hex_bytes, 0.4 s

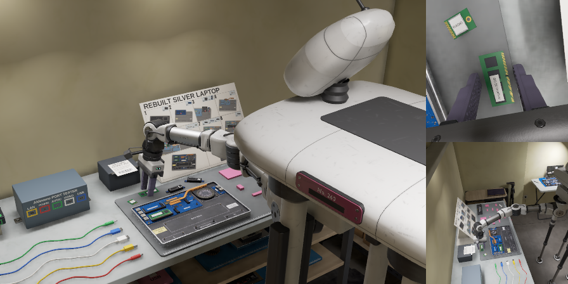R -233 942 1539, -17 98 -11, -53 0 85, 42. Base. Camera 962, 0 44 90, 100 0 0

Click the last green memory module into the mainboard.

8007F8807800800800FB8800800800
